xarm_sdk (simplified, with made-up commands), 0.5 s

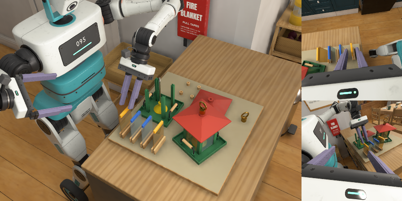R 256 -216 1145, 23 88 -41, 86 -38 -33, 128. L 401 -50 1030, 2 -56 -83, -100 -7 3, 30. Base. Camera 1001 -635 1878, -45 54 -71, 80 60 -5
right.set_servo_cartesian([255.8, -216.0, 1144.6, -141.5, -58.3, 32.1])
right.set_gripper_position(850)
left.set_servo_cartesian([401.3, -50.5, 1029.6, 178.0, -34.0, -84.6])
left.set_gripper_position(196)
base.move(0.0, 0.0, 0.0)

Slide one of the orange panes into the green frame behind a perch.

left.set_servo_cartesian([401.0, -62.0, 1014.4, 178.6, -33.8, -84.9])
base.move(-0.2, 0.0, 0.0)
